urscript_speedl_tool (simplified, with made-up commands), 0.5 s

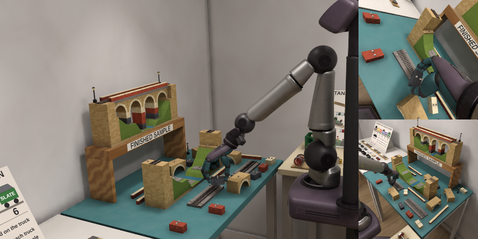R 108 576 1443, 0 100 -1, -100 0 2, 45, tips 15 16 124, 24 76 125, 7 76 125, -9 41 58, -21 40 52. Camera 643, -1 23 97, 100 6 0

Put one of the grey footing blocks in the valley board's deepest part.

speedl(in_tool([-0.140, 0.142, 0.002, 0.01, -0.01, 0.64]), a=5)
rq_move(175)
set_thumb([0.000, 0.000, 0.000])
set_index([0.000, 0.000, 0.000])
set_middle([0.000, 0.000, 0.000])
set_ring([-0.002, 0.003, -0.003])
set_little([-0.001, 0.003, -0.003])
